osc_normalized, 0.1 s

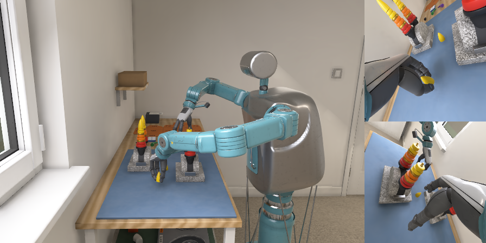R 466 -129 171, 0 0 -100, 63 78 0, 96, tips 16 -12 123, 23 102 125, 7 102 125. L 581 144 55, -1 1 -100, -58 81 1, 16, tips 15 -28 124, 24 -60 125, 6 -59 125. Base. Camera 514 1286 573, -3 -97 -23, -100 2 1

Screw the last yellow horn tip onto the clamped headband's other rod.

[0.000, 0.000, 0.000, 0.000, 0.000, 0.000, -1.00, 0.000, 0.000, 0.000, 0.000, 0.000, 0.000, 0.000, 0.000, 0.000, 0.000, 0.000, 0.000, 0.000, 0.000, 0.000, 0.96, 0.000, 0.000, 0.000, 0.000, 0.000, 0.000, 0.000, 0.000, 0.000, 0.000, 0.000, 0.000]
